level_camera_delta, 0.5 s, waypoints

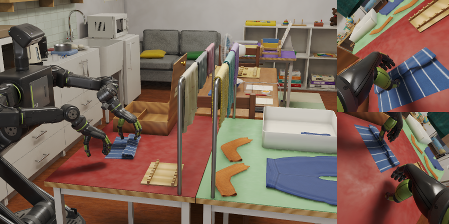R -307 693 1632, 0 100 0, 89 0 46, 50, tips 15 14 125, 21 79 126, 4 80 125, -12 80 122, -27 82 109. L -187 694 1817, 0 100 -3, -100 0 8, 45, tips 15 -17 124, 21 -77 125, 4 -77 125, -13 -78 121, -28 -80 109. Base. Camera 1527, 0 30 95, 100 1 0

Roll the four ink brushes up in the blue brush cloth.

R500500500t500500500i500500500m500500500r500500500l500501500 L486491501500500500501t500500500i500500500m500501500r500500500l500500500 B500500500
